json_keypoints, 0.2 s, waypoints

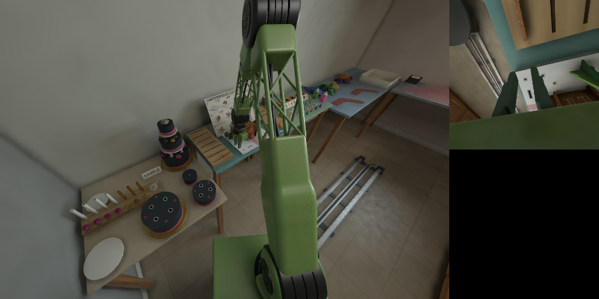R 733 54 928, 0 0 -100, 85 53 0, 26. Base. Camera 21 189 1633, 70 -5 -71, -7 -100 0
{"arm": {"points": [732.4, 54.6, 1048.3, 713.2, 41.9, 928.3, 752.2, 66.3, 928.3]}, "base": [0.0, 0.0, 0.000]}

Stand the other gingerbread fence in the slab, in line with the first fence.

{"arm": {"points": [712.9, 101.0, 1042.3, 693.2, 88.5, 922.3, 732.4, 112.5, 922.2]}, "base": [0.4, -0.6, 0.000]}
